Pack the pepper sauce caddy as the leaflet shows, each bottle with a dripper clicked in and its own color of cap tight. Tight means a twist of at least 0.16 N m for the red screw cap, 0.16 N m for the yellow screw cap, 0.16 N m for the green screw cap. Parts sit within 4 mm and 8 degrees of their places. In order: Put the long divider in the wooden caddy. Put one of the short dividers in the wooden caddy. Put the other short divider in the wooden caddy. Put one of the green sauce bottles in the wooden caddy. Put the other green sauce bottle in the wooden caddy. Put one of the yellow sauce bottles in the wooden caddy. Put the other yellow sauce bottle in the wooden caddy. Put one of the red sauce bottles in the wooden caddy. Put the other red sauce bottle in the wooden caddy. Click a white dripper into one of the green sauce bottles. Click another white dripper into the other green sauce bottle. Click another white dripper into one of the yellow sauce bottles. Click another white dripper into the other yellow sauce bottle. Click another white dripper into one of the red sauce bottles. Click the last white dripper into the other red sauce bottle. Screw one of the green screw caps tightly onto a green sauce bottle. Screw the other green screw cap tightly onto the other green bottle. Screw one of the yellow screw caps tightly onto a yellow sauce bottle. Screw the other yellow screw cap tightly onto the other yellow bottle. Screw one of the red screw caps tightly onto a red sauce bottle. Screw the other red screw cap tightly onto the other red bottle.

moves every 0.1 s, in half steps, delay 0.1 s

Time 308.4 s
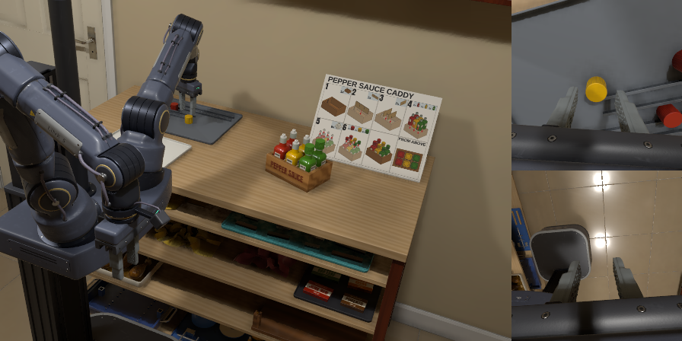C530 R449682459500600500462500408040e385591490 L449728745500600500424500565046e454627678

L502540501
L500534500
L498520499
L498508499
hold
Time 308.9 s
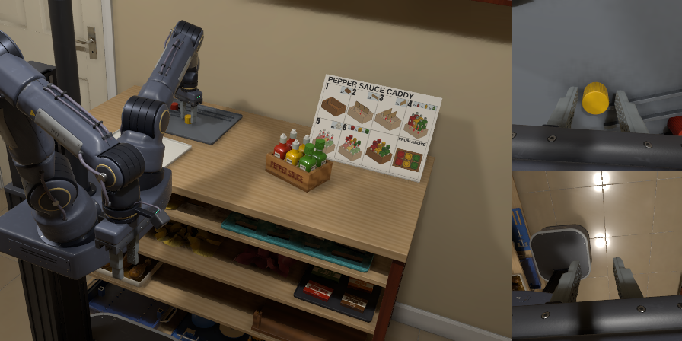C530 R449682459500600500462500408040e385591490 L450736746500600500424500565046e454633682

L499498497500500500460
L499498497500500500460
L499498497500500500460
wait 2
L500498500500500500468
hold
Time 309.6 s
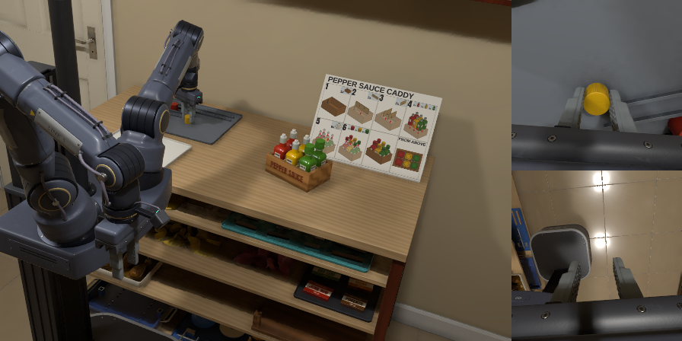C530 R449682459500600500462500408040e385591490 L450736746500600500424500565030e454633682

L498498499
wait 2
L499468497
L505436496
L531414480500506500500
L562420458500514500500
